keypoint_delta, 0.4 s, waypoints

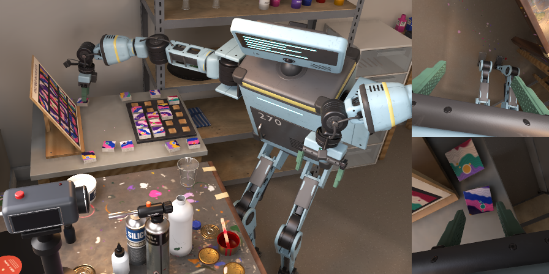R -485 981 1656, -14 99 -1, -6 0 100, 53. L 373 813 974, -1 100 1, -82 -2 58, 110. Base. Camera 1026, 3 58 81, 100 -5 0

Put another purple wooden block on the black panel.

R499524499498499518500499482 L500500500 B500500500
